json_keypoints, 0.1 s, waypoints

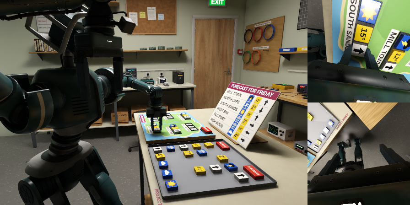R 358 -214 366, 0 0 -100, 0 -100 0, 110. L 225 402 42, 0 0 -100, 84 54 0, 35. Base. Camera 648 -583 433, -40 89 -22, 92 40 -2
{"right": {"points": [357.9, -213.5, 485.7, 357.9, -148.5, 365.7, 357.9, -278.5, 365.7]}, "left": {"points": [224.8, 402.4, 162.5, 248.2, 417.0, 42.5, 201.9, 387.5, 42.5]}, "base": [0.0, 0.0, 0.000]}

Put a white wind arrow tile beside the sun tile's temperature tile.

{"right": {"points": [358.1, -213.4, 484.9, 358.1, -148.4, 364.9, 358.1, -278.4, 364.9]}, "left": {"points": [224.0, 402.5, 160.0, 244.8, 414.9, 40.1, 205.1, 389.9, 39.9]}, "base": [-0.2, 0.2, 0.000]}
